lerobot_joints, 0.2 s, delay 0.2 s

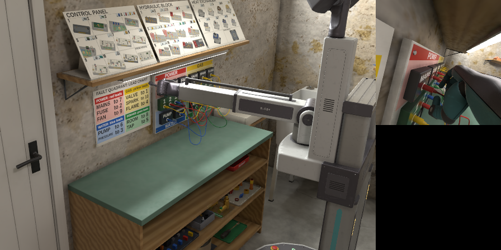R joints -10 92 270 -71 -84 110, 876 -65 323, 41 -48 -77, -8 -86 50, 6, tips 17 29 104, 18 66 105, 6 35 85, -8 31 76, -18 32 66. Torso joints 688. Base. Camera -382 1827 1027, 48 -80 -37, -85 -52 2
{"j1.pos": -9.6, "j2.pos": 92.2, "j3.pos": 270.0, "j4.pos": -71.1, "j5.pos": -83.6, "j6.pos": 110.1, "grip.pos": 7, "thumb_x.pos": 17.0, "thumb_y.pos": 29.4, "thumb_z.pos": 104.3, "index_x.pos": 17.7, "index_y.pos": 66.3, "index_z.pos": 105.2, "middle_x.pos": 6.3, "middle_y.pos": 35.0, "middle_z.pos": 85.1, "ring_x.pos": -8.4, "ring_y.pos": 30.7, "ring_z.pos": 76.4, "little_x.pos": -17.8, "little_y.pos": 32.1, "little_z.pos": 66.5, "t1.pos": 687.6, "forward.pos": 0.0, "left.pos": 0.0, "turn_left.pos": 0.0}

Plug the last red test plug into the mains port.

{"j1.pos": -11.8, "j2.pos": 92.8, "j3.pos": 191.8, "j4.pos": -71.0, "j5.pos": -86.2, "j6.pos": 110.3, "grip.pos": 7, "thumb_x.pos": 16.9, "thumb_y.pos": 29.2, "thumb_z.pos": 104.5, "index_x.pos": 17.3, "index_y.pos": 66.1, "index_z.pos": 105.0, "middle_x.pos": 6.2, "middle_y.pos": 35.8, "middle_z.pos": 86.4, "ring_x.pos": -8.5, "ring_y.pos": 31.0, "ring_z.pos": 77.6, "little_x.pos": -17.7, "little_y.pos": 32.6, "little_z.pos": 70.3, "t1.pos": 687.7, "forward.pos": 0.0, "left.pos": 0.0, "turn_left.pos": 0.0}
